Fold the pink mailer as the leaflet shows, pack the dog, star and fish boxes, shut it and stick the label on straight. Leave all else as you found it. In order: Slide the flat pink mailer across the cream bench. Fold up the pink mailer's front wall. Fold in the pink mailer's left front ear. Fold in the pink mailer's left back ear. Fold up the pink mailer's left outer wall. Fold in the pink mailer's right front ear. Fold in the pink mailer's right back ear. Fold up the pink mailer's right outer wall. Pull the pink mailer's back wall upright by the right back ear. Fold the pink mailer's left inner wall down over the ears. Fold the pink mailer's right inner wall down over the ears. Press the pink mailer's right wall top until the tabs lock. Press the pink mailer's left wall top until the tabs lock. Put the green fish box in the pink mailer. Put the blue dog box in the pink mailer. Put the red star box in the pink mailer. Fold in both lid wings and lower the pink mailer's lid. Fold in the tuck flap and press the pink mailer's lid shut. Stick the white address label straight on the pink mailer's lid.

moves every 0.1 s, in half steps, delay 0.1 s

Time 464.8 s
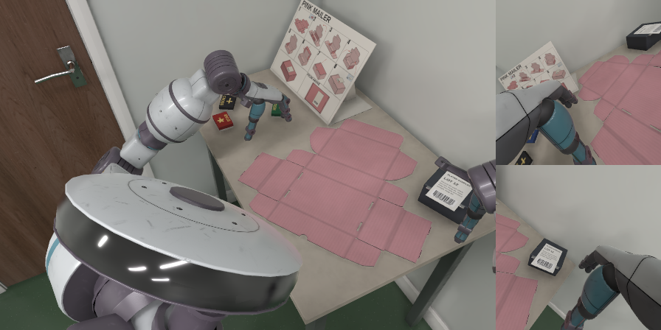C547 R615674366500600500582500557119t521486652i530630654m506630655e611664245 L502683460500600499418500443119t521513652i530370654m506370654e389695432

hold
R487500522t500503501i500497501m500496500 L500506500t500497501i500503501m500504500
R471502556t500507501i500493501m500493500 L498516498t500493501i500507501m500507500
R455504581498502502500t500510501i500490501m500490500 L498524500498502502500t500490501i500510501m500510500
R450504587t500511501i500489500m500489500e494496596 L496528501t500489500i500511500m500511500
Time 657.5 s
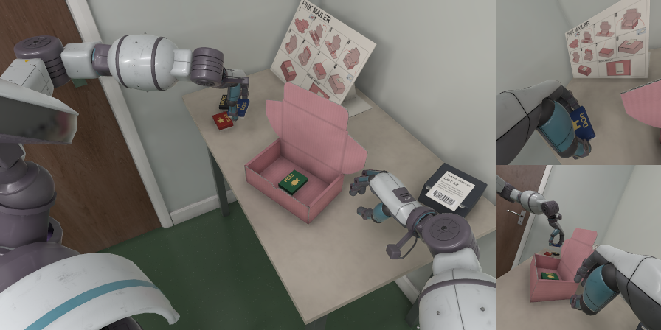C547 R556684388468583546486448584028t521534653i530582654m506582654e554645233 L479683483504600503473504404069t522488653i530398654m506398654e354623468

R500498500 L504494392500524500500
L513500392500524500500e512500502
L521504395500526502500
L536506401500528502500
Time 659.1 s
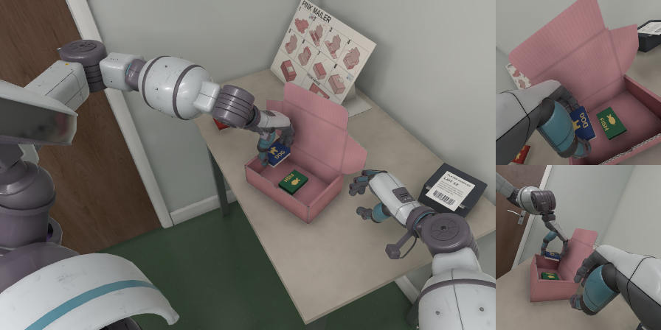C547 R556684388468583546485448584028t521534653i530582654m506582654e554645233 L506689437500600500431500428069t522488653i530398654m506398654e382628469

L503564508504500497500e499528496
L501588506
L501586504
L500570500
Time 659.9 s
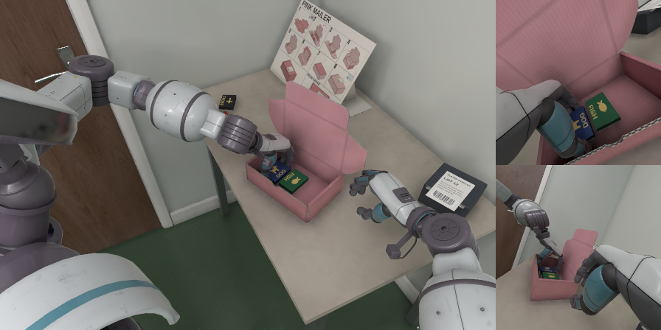C547 R556684388468583546485448584028t521534653i530582654m506582654e554645233 L507710439501600501431502428071t522489653i530398655m506397655e382638467

Li500499500m500499500
Lt500501500i500499500m500499500
Lt500503500i500497500m500497500
Lt500506500i500492500m500492500
Li500493500
Lt500502500i500496500m500494500
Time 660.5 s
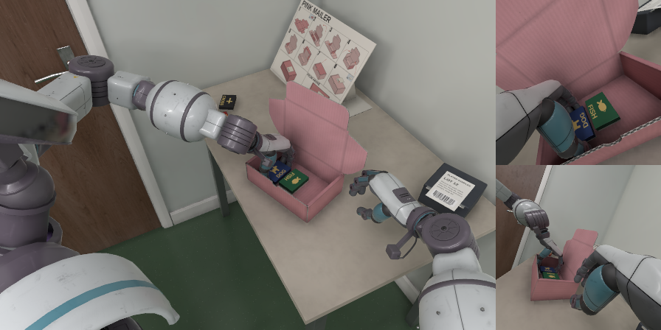C547 R556684388468583546485448584028t521534653i530582654m506582654e554645233 L507710438501600501431502428081t522493653i530392655m506392655e382638467

Lt500502500m500495500
Lm500496499
L500494500
L500470500
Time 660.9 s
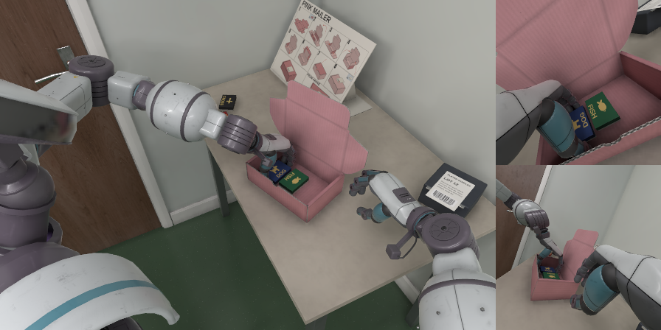C547 R556684388468583546485448584028t521534653i530582654m506582654e554645233 L507710439501600501431501428084t521493654i530389655m506389655e382638467

L500440500
L500410500t500503499e499454508
L496396499502498500500e498444511
L471404497503488495500t500501500m500502501e479454510
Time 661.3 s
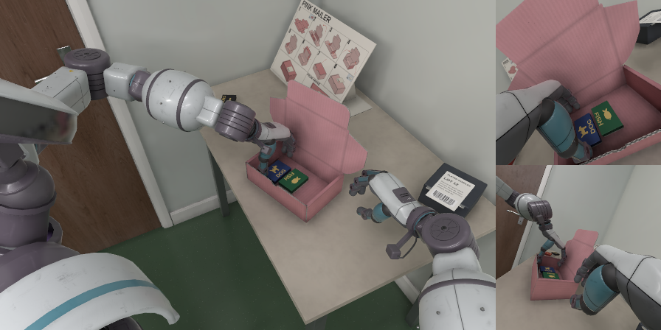C547 R556684388468583546485448584028t521534653i530582654m506582654e554645233 L507697439502600501431502428087t521495653i530389655m506387654e382634468

L441428500505476491500t500499500e457474507
L420456519505468493500e442484506
L418476542502464498500m500501500e438490504
L424492555500462500500e443496501
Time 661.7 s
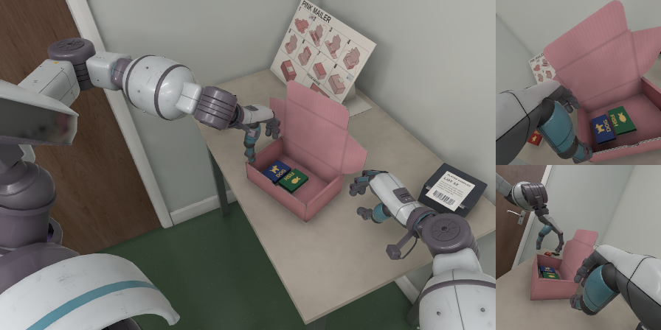C547 R556684388468583546485447584028t521534653i530582654m506582654e554645233 L495683441506600505445508417085t521495653i530389655m506389655e374627469

L431504558500462500500e449500498
L440512556500462500500e459502499
L446518556502462500500
L453522557502462502500
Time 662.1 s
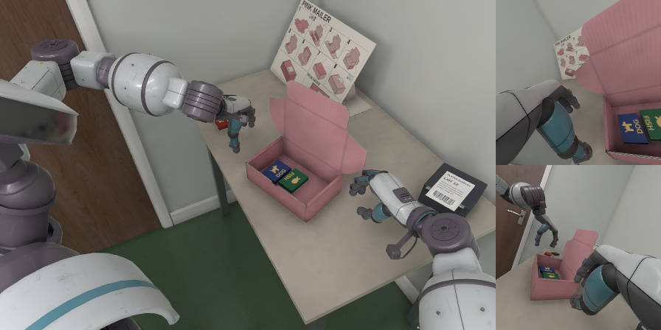C547 R556684388468583546486448584028t521534653i530582654m506582654e554645233 L481683453506600506469508405085t521495653i530389655m506389655e363626469

L457520556502466502500
L473514535502478500500
L490506512
hold
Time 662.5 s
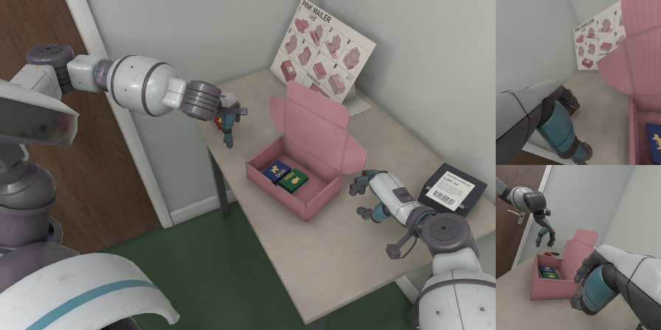C547 R556684388468583546485448584028t521534653i530582654m506582654e554645233 L474687462505600508488509401085t521494653i530389655m506389655e359629468

L500500500500500502500
hold
hold
hold
R500490500e492514501 L502490500e499518494
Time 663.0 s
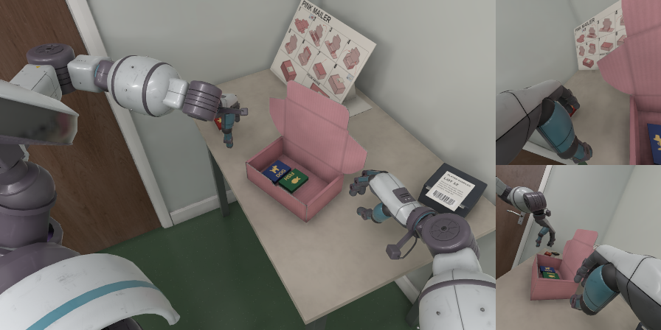C547 R556684388468583546485448584028t521534653i530582654m506582654e554645233 L474687462504600509488509401085t521495653i530389655m506389655e359629468

R500474500e484526503 L502474500e496536487
R500458502e478524504 L500460502502500500500e495538481
R500448502502500498500e477516508 L498450502e496532478
R500436502e477510510 L500438500e500524476
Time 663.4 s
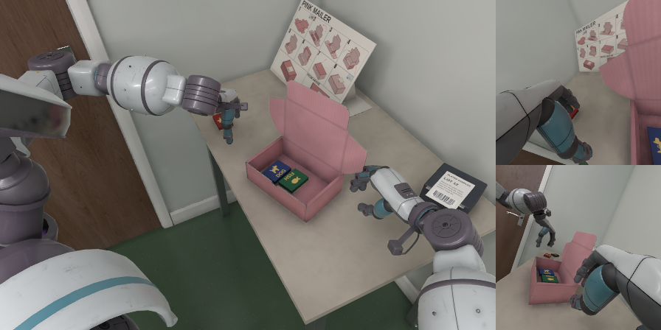C547 R556679388468583546486448584028t521534653i530582654m506582654e551649234 L474681462504600509488509401085t521494653i530389655m506389655e358634466

R500440500e479502510 L500440500e500512478
R502448500e482492511 L500450500502500500500e501500480
R502456500e482488511 L500456500e501494480
R500454500e482488511 L500456500e500492478
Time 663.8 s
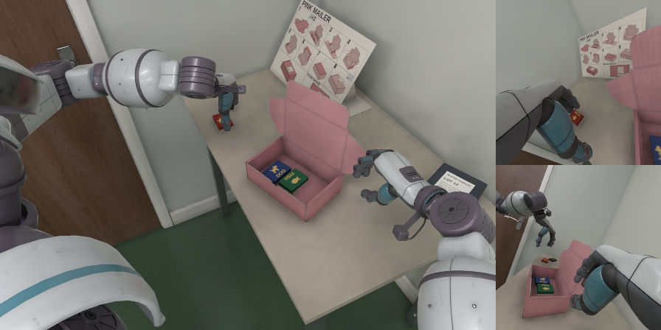C547 R556667389469583547485447583028t521534653i530582654m506582654e547649236 L475669462505599509488510401085t521495653i530389655m506389655e358636462

R498456500e480486511 L500456500e500490478
R498456500e478486514 L500458500e502494473
R500460500e476488514 L500460500e501496469
R500466500e470494517 L500466498e502504463
